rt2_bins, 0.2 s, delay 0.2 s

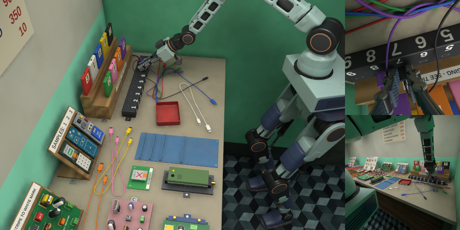R 677 -360 62, 73 -21 -65, 29 96 1, 15. Base. Camera 774 960 1044, -13 -69 -71, -98 18 0

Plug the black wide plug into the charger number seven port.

0 127 129 130 128 128 128 206 128 128 128
